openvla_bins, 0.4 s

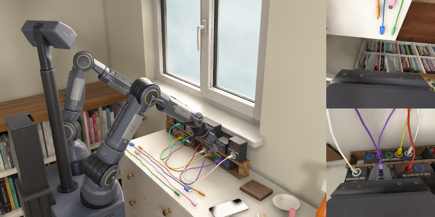R 240 191 1616, 49 64 59, -55 -30 78, 13. L -179 71 1856, -27 61 75, -84 24 -49, 29. Base. Camera 927, -4 -92 -39

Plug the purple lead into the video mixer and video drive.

138 126 132 128 128 128 1 128 128 128 128 128 128 67 128 128 128
